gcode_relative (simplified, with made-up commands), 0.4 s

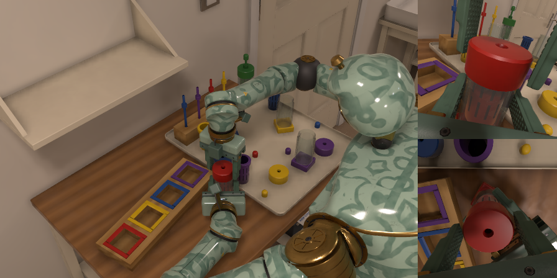R 474 5 134, 0 0 -100, -99 -11 0, 69. L 477 -1 84, 59 -79 -13, -80 -60 1, 54. Base. Camera -66 707 1017, 48 -58 -66, -79 -61 -4

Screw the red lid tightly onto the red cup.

T1 G91 G1 X0.5 Y0.2 Z-0.3 A0.0 B-0.1 C50.0 S68.5
T2 G91 G1 X0.0 Y0.0 Z0.0 A0.0 B0.0 C0.0 S43.7
